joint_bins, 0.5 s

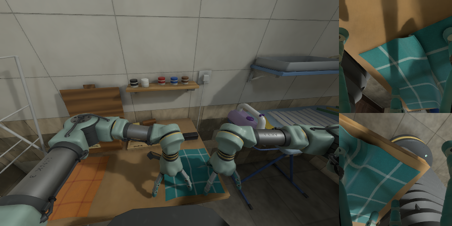R joints 90 53 -100 130 -123 101 41, 354 -229 20, -9 -1 -100, -99 -9 9, 142, tips 0 -83 147, 71 41 147, -71 41 147. L joints 88 11 -95 111 -120 101 74, 360 -26 22, -11 -1 -99, 99 10 -11, 142, tips 0 83 146, 71 -41 147, -71 -41 146. Torso joints 297. Base. Head -3 33. Camera 114 -6 532, 83 -5 -55, -6 -100 0

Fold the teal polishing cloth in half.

128 129 128 131 128 128 130 241 128 128 128 128 128 128 128 128 128 127 128 128 131 127 128 132 255 128 127 129 128 128 128 128 128 128 128 128 128 128 128 128
